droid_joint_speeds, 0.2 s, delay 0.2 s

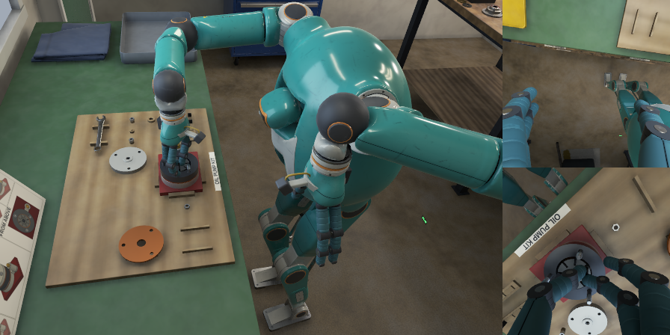R joints 93 29 -67 93 88 -96 33, 420 24 102, -5 0 -100, 65 76 -3, 7, tips 0 -8 147, 12 31 147, -12 1 143. L joints 95 128 -61 134 -57 96 -59, 233 399 265, 1 0 -100, 0 -100 0, 126, tips 0 75 145, 12 -74 147, -12 -74 147. Torso joints 471. Base. Camera 498 779 822, -25 -67 -69, -96 28 7

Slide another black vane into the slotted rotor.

[-0.03, -0.02, -0.01, -0.04, 0.01, 0.00, -0.01, 1.00, 0.000, 0.000, 0.000, 0.000, 0.000, 0.000, 0.000, 0.000, 0.000, 0.00, 0.00, 0.00, 0.00, 0.00, 0.00, 0.00, 0.00, 0.000, 0.000, 0.000, 0.000, 0.000, 0.000, 0.000, 0.000, 0.000, 0.000, 0.000, 0.000, 0.00]
